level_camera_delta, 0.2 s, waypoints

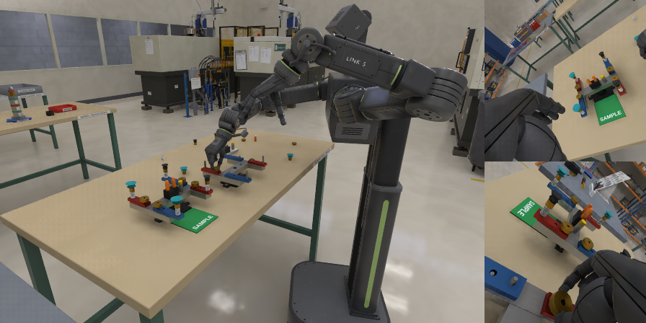R -99 437 1076, 0 100 -1, -70 0 -72, 9, tips 5 25 103, 15 56 105, 6 38 53, -8 35 47, -18 34 43. L 53 172 735, 0 100 0, 98 0 -20, 81, tips 13 10 103, 18 -89 104, 3 -89 105, -11 -90 102, -24 -88 86. Base. Camera 521, 0 36 93, 100 0 0

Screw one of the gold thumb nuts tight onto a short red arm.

R498499501500514501491t516538479i507459475m500500500r500500500l500501499 L500500500 B500500500
